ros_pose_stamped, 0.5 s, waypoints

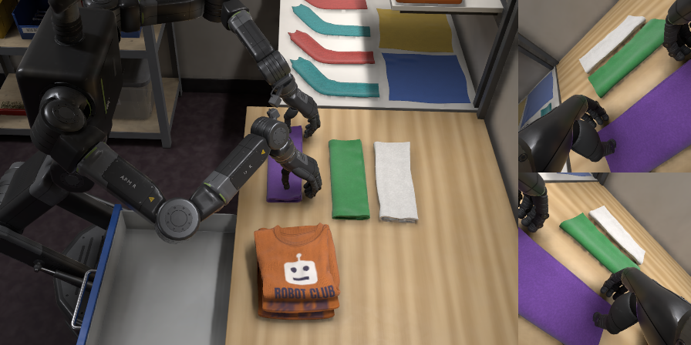R 569 -114 834, -14 -2 -99, 99 8 -14, 37, tips 15 20 125, 21 72 125, 4 73 126, -12 73 121, -28 76 109. L 573 96 834, -14 2 -99, -99 9 14, 36, tips 15 -21 124, 21 -73 125, 4 -73 125, -13 -73 122, -28 -75 109. Base. Camera 514 -1153 2009, -3 68 -74, 100 4 0
right_pose: {position: {x: 0.5692, y: -0.1143, z: 0.8344}, orientation: {x: -0.675, y: -0.734, z: 0.055, w: 0.045}}
right_gripper: {position: 0.0374}
right_thumb: {thumb_x: 0.0147, thumb_y: 0.0204, thumb_z: 0.1245}
right_index: {index_x: 0.0206, index_y: 0.0724, index_z: 0.1251}
right_middle: {middle_x: 0.0038, middle_y: 0.0733, middle_z: 0.1257}
right_ring: {ring_x: -0.0124, ring_y: 0.0734, ring_z: 0.1213}
right_little: {little_x: -0.0280, little_y: 0.0758, little_z: 0.1087}
left_pose: {position: {x: 0.5725, y: 0.0959, z: 0.8343}, orientation: {x: 0.673, y: -0.736, z: -0.054, w: 0.048}}
left_gripper: {position: 0.0362}
left_thumb: {thumb_x: 0.0148, thumb_y: -0.0214, thumb_z: 0.1243}
left_index: {index_x: 0.0208, index_y: -0.0726, index_z: 0.1253}
left_middle: {middle_x: 0.0040, middle_y: -0.0726, middle_z: 0.1253}
left_ring: {ring_x: -0.0128, ring_y: -0.0732, ring_z: 0.1218}
left_little: {little_x: -0.0279, little_y: -0.0755, little_z: 0.1093}
base: {forward: 0.0000, left: 0.0000, turn_left: 0.000}

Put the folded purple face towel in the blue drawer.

right_pose: {position: {x: 0.5706, y: -0.1147, z: 0.8238}, orientation: {x: -0.675, y: -0.734, z: 0.055, w: 0.045}}
right_gripper: {position: 0.0372}
right_thumb: {thumb_x: 0.0146, thumb_y: 0.0205, thumb_z: 0.1245}
right_middle: {middle_x: 0.0038, middle_y: 0.0734, middle_z: 0.1258}
right_ring: {ring_x: -0.0123, ring_y: 0.0734, ring_z: 0.1211}
right_little: {little_x: -0.0280, little_y: 0.0759, little_z: 0.1087}
left_pose: {position: {x: 0.5733, y: 0.0959, z: 0.8251}, orientation: {x: 0.673, y: -0.736, z: -0.051, w: 0.045}}
left_gripper: {position: 0.0365}
left_thumb: {thumb_x: 0.0149, thumb_y: -0.0211, thumb_z: 0.1243}
left_index: {index_x: 0.0208, index_y: -0.0727, index_z: 0.1253}
left_middle: {middle_x: 0.0041, middle_y: -0.0727, middle_z: 0.1253}
left_ring: {ring_x: -0.0128, ring_y: -0.0729, ring_z: 0.1217}
left_little: {little_x: -0.0278, little_y: -0.0759, little_z: 0.1092}
base: {forward: 0.0000, left: -0.0001, turn_left: 0.000}
